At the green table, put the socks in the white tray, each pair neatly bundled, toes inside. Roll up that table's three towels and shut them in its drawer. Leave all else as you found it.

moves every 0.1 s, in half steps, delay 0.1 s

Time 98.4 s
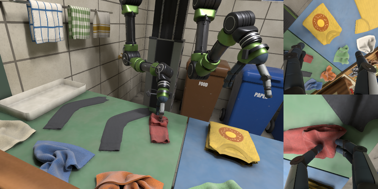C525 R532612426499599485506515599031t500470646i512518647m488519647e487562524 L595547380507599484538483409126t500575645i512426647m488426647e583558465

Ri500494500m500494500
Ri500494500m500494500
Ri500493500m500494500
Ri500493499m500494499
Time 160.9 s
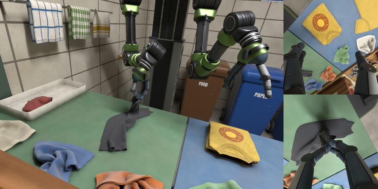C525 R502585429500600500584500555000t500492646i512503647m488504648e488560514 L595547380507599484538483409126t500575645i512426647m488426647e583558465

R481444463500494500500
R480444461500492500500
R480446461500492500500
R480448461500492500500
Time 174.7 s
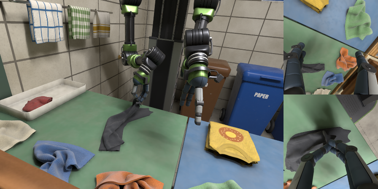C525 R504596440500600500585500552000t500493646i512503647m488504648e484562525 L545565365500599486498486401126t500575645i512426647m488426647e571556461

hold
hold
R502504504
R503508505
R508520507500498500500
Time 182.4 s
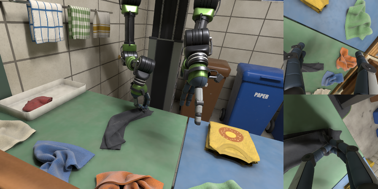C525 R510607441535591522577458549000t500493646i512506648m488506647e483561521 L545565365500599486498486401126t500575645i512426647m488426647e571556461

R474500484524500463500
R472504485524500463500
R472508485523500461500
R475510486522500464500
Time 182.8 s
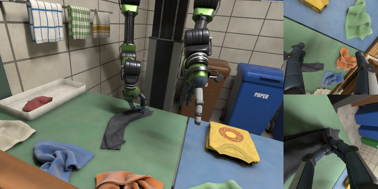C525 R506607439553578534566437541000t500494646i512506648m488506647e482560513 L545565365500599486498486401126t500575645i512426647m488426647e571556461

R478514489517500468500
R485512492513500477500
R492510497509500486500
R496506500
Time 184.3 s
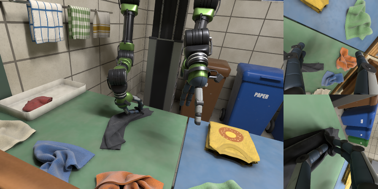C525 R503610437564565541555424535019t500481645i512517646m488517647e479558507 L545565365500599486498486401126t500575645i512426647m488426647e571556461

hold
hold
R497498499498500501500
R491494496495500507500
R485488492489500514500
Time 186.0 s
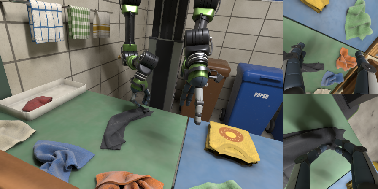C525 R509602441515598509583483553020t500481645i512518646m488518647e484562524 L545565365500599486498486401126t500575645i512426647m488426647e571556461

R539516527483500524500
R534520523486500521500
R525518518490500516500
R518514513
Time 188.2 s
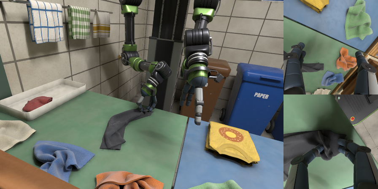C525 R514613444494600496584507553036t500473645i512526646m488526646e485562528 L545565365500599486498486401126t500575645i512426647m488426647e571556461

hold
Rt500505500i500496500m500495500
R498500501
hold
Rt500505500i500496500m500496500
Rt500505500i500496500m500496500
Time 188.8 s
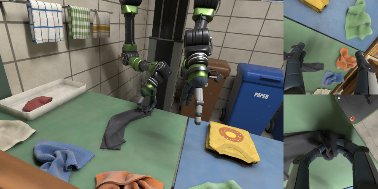C525 R514613444494600496584507553026t500478645i512522646m488521646e485562528 L545565365500599486498486401126t500575645i512426647m488426647e571556461

Rt500505500i500496500m500496500
Rt500505500i500496500m500496500
Rt500505500i500496500m500496500
Rt500505500i500496500m500496500
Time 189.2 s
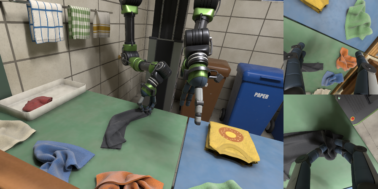C525 R514613444494600496584507553016t500483645i512517646m488516646e485562528 L545565365500599486498486401126t500575645i512426647m488426647e571556461

Rt500505500i500496500m500496500
Rt500505500i500496500m500496500
Rt500505500i500496500m500496500
Rt500505500i500496500m500495500
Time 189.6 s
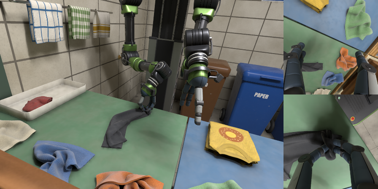C525 R514613444494600496584507553005t500489646i512512646m488512647e485562528 L545565365500599486498486401126t500575645i512426647m488426647e571556461

Rt500506500i500496500m500495500
Rt500506500i500495501m500495500
Rt500502499i500495500m500494499
Ri500494500m500493499
Ri500492499m500492499
Rm500492499
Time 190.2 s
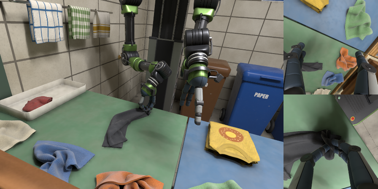C525 R514613444494600496584507553002t500490646i512508648m488509648e485562528 L545565365500599486498486401126t500575645i512426647m488426647e571556461

Ri500492499m500492499
Rt500507497i500495497m500494497
Rt500512496i500492496m500491496
Rt500516493i500490494m500489494
Rt500515494
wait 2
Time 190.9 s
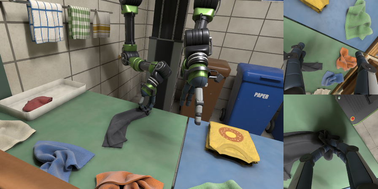C525 R514613444494600496584507553000t500490646i512505647m488506648e485562528 L545565365500599486498486401126t500575645i512426647m488426647e571556461

R498502501
hold
hold
R498502501
hold
R496502502
R496504502
R496504500
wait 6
R498500501502500499500
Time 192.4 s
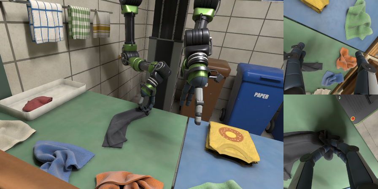C525 R513613443494600496584507553000t500490646i512505647m488507648e485562528 L545565365500599486498486401126t500575645i512426647m488426647e571556461

R496494502504500495500
R496482500509500486500
R492472497513500477500
R488466495518500470500
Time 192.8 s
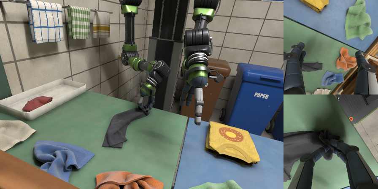C525 R513611443500600500584500554000t500491646i512505647m488506647e484562527 L545565365500599486498486401126t500575645i512426647m488426647e571556461

R484466490523500466500
R477470487524500463500
R471476483525500460500
R466482482525500458500
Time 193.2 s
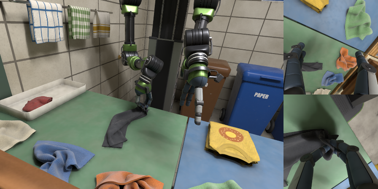C525 R510606441520597513582477552000t500491646i512506647m488506647e484562524 L545565365500599486498486401126t500575645i512426647m488426647e571556461

R464486478525500458500
R462494479525500458500
R461500477526500459500
R462508479526500459500
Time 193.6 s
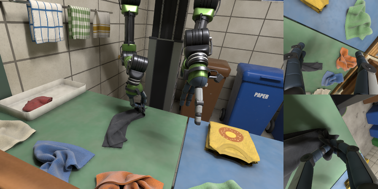C525 R505605438542587527573451546000t500491646i512506647m488506647e483561516 L545565365500599486498486401126t500575645i512426647m488426647e571556461

R465514480525500460500
R468518483522500464500
R475520486518500470500
R482518491511500478500
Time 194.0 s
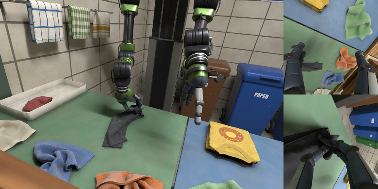C525 R500607435558572537561431538000t500492646i512506647m488506647e480558508 L545565365500599486498486401126t500575645i512426647m488426647e571556461

R491514496507500487500
R496508500
R498504501
R499502503
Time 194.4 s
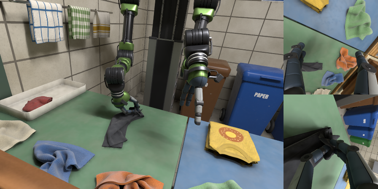C525 R499609434562567540557426536000t500492646i512506647m488506647e479558505 L545565365500599486498486401126t500575645i512426647m488426647e571556461

R499500503500500500500
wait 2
R501500502t500510495i500491496m500491496
Rt500503498i500498498m500498498
Rt500495499i500507499m500507499
Rt500492500i500509499m500509499
Rt500491501i500510500m500510500
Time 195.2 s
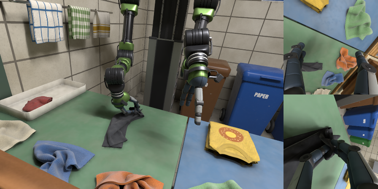C525 R499609434562567540557426536005t500488645i512510646m488510646e479558505 L545565365500599486498486401126t500575645i512426647m488426647e571556461

Rt500495500i500506500m500506500
Rt500498500i500502500m500502500
hold
R498498501
R498498501499500503500
R495496498495500507500
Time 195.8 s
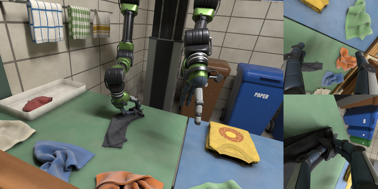C525 R499609434562567540557426536016t500483645i512516646m488516646e479558505 L545565365500599486498486401126t500575645i512426647m488426647e571556461

R488496495489500514500
R485496492485500523500
R481496490480500531500
R481496490476500537500
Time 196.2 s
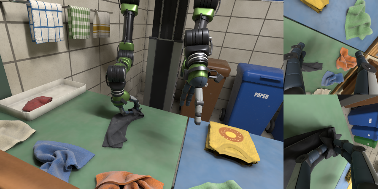C525 R496609433554576535564435541016t500483645i512516646m488516646e479558507 L545565365500599486498486401126t500575645i512426647m488426647e571556461

R481498490474500541500
R482500491474500541500
R485500492474500541500
R487488493475500538500
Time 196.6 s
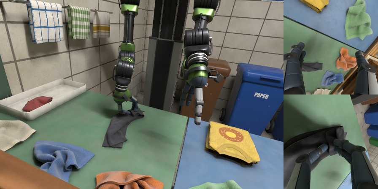C525 R493610431535591523577458549016t500483645i512516646m488516646e481560513 L545565365500599486498486401126t500575645i512426647m488426647e571556461

R490468494475500538500
R495456498477500534500
R501456502479500533500
R512464510482500530500
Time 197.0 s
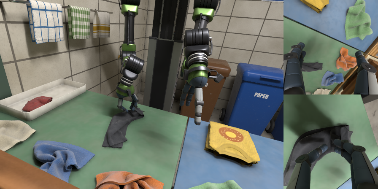C525 R491604429516598510583481553015t500483645i512516646m488516646e483561517 L545565365500599486498486401126t500575645i512426647m488426647e571556461

R525474518484500526500
R535480525486500521500
R540488529489500517500
R536492526492500511500
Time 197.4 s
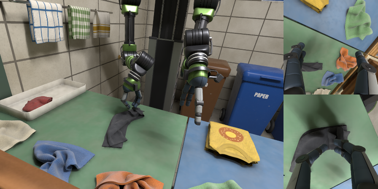C525 R496601432503600502584497554015t500483645i512516646m488516646e484561522 L545565365500599486498486401126t500575645i512426647m488426647e571556461

R529496521495500507500
R518498513
hold
hold
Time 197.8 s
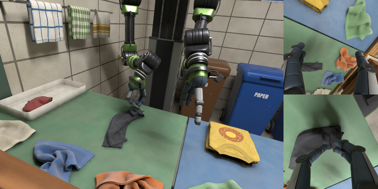C525 R499600435500600499584501554015t500483645i512516646m488516646e484562524 L545565365500599486498486401126t500575645i512426647m488426647e571556461

hold
R501508502t500495500i500505500m500505500
R499516503t500487500i500513500m500513500
R499526503t500479500i500521500m500521500
R498532501t500475500i500526500m500526500
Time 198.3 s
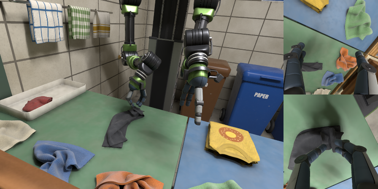C525 R500602435500600499584500554030t500475645i512523646m488523646e484562524 L545565365500599486498486401126t500575645i512426647m488426647e571556461

R498532501t500476500i500525500m500525500
R498528501500500500500i500517500m500517500
R498520501
hold
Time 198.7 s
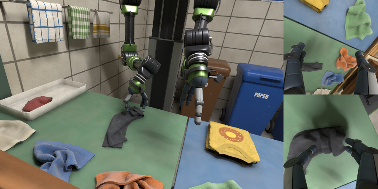C525 R499607435500600500584500554083t500450646i512549647m488549647e484562525 L545565365500599486498486401126t500575645i512426647m488426647e571556461

hold
R501500502
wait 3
R499502503
R499508503
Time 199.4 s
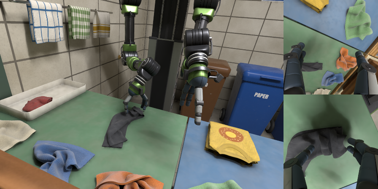C525 R499608435500600500584500554086t500448646i512551647m488551647e484562525 L545565365500599486498486401126t500575645i512426647m488426647e571556461

R499512503
R501514502
hold
hold
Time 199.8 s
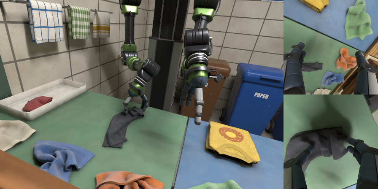C525 R499610435500600500584500554086t500448646i512551647m488551647e484562525 L545565365500599486498486401126t500575645i512426647m488426647e571556461

hold
R499500503
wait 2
R498504501
R498510501
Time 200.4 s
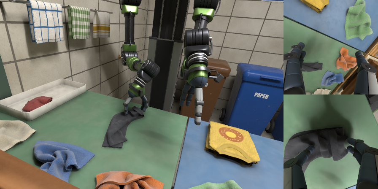C525 R499611435500600500584500554086t500448646i512551647m488551647e484562525 L545565365500599486498486401126t500575645i512426647m488426647e571556461

R501516502
R501516502
R501512502
hold
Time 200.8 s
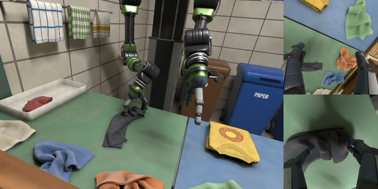C525 R499613435500600500584500554086t500448645i512551647m488551647e484562525 L545565365500599486498486401126t500575645i512426647m488426647e571556461

hold
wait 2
R496500502t500502500i500498500m500499500
R495500498t500505500i500495500m500495500
R492500497t500505500
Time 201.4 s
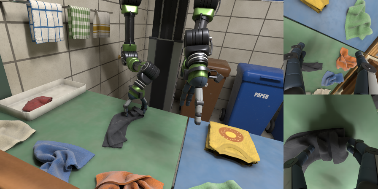C525 R499613434500600499584501554083t500449645i512549647m488550647e484562525 L545565365500599486498486401126t500575645i512426647m488426647e571556461

R492500497t500505500i500496500m500495500
Rt500504500m500498500
Rt500502500
Rm500499500
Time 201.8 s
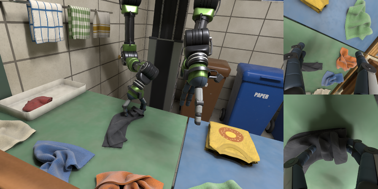C525 R498613434500600499584501554075t500453645i512546647m488545647e484562525 L545565365500599486498486401126t500575645i512426647m488426647e571556461

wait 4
R495496498509500486500t500503501i500498500m500499500
R492490497515500477500t500503500m500498500
R492490497513500477500t500507500i500495500m500495500
R495496498509500486500t500502500i500499500m500499500
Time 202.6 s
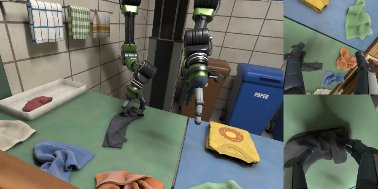C525 R497612433508600505584491554071t500456645i512544647m488544647e483562523 L545565365500599486498486401126t500575645i512426647m488426647e571556461

R498498501t500506500i500495500m500495500
R501500502t500499500i500499500m500500499
Rt500499500m500500499
Ri500501500m500501500
hold
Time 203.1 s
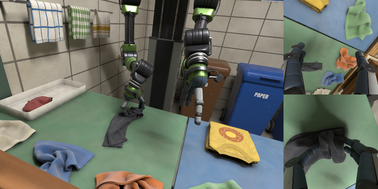C525 R497612433510599506584488553067t500457645i512542647m488542646e483562522 L545565365500599486498486401126t500575645i512426647m488426647e571556461

hold
R496498500504500491500t500501500i500498500m500498500
R492496497510500484500t500502500i500499500
R488494495513500477500t500506500i500496500m500496500
R488494495515500477500t500502500i500499500m500499500
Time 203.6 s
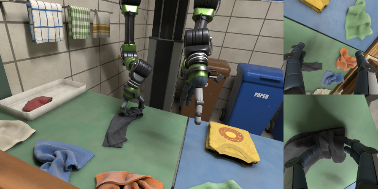C525 R496611433516598510583481553064t500459645i512540647m488540646e483561521 L545565365500599486498486401126t500575645i512426647m488426647e571556461

R492496497513500482500t500505500i500495500m500496500
R497498499508500489500t500500501i500498500m500498500
Rt500504500i500497500m500497500
R501500502t500499501i500499500m500499500
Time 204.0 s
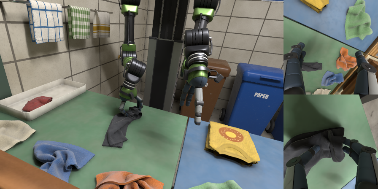C525 R496610432523596515581472552058t500463645i512537647m488538646e483561518 L545565365500599486498486401126t500575645i512426647m488426647e571556461

Rt500498500i500500499
Ri500501500
Rt500497500i500501500
hold
Rt500501501i500498500m500498500
R496500500504500491500t500504500i500495500m500495500
R492498497510500484500t500504500
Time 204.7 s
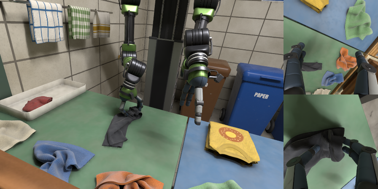C525 R496610432524596516581471551055t500464645i512536646m488536647e483561518 L545565365500599486498486401126t500575645i512426647m488426647e571556461

R488496495515500477500i500495500m500496500
R486496494518500473500t500503500i500498500
R488496495515500477500t500501500
Ri500499500m500499500
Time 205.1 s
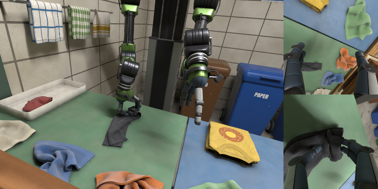C525 R494610431537590523576457548047t500469645i512532647m488532647e481560513 L545565365500599486498486401126t500575645i512426647m488426647e571556461

hold
Rt500498501
hold
Rt500497501
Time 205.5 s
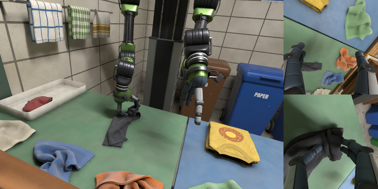C525 R494610431539589525575454548046t500469645i512532647m488532647e481560512 L545565365500599486498486401126t500575645i512426647m488426647e571556461

hold
Rt500502501i500497500m500497500
R496502500503500494500t500505500i500495500m500495500
R492502497509500486500t500505500i500495500m500495500
R488502495513500477500t500504500i500495500m500495500
R487500493516500474500t500503500i500498500m500498500
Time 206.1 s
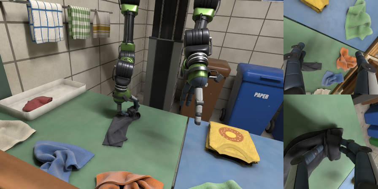C525 R493610431543586527573449546037t500473645i512527647m488528647e480559509 L545565365500599486498486401126t500575645i512426647m488426647e571556461

R488500495512500480500t500506498i500496499m500496499
R495500498507500487500t500499500i500499500m500498500
Ri500499500
hold
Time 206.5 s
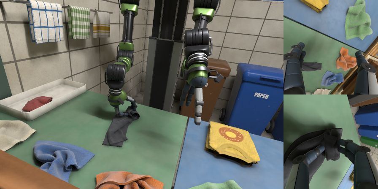C525 R492610430552579533567439543031t500477645i512525646m488525646e479558506 L545565365500599486498486401126t500575645i512426647m488426647e571556461

hold
Rt500498501
Rt500498501
Rt500498501
R500502500
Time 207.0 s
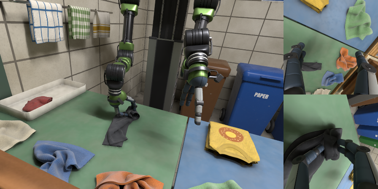C525 R492610430552579533567439543032t500476645i512525646m488525647e479558506 L545565365500599486498486401126t500575645i512426647m488426647e571556461

Rt500497501
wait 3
Rt500496500
hold
hold
Rt500495501
R499500503501500502500
R496494502497500506500
R493488499493500513500
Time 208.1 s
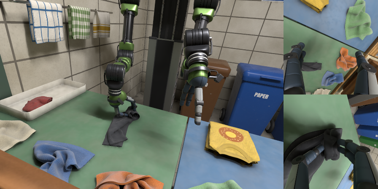C525 R492610429551580532567440543033t500474645i512525646m488525647e479558505 L545565365500599486498486401126t500575645i512426647m488426647e571556461

R489484497488500520500t500496501
R485482492485500523500
R481482490483500524500t500501500
R478486489486500521500
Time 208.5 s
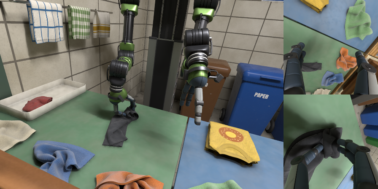C525 R489607428541587526574451547036t500471646i512525646m488524647e480559508 L545565365500599486498486401126t500575645i512426647m488426647e571556461

R481490490489500517500t500506498i500497499m500497499
R484494490t500509497i500494498m500493498
R490496494497500506500t500510497i500492498m500492498
R495498498i500495499m500495499
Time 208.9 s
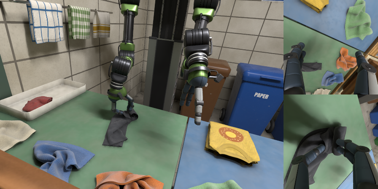C525 R486606426535591522577459549023t500479644i512520645m488519645e480559509 L545565365500599486498486401126t500575645i512426647m488426647e571556461

Rt500495502i500505502m500505502
Rm500507502
hold
hold
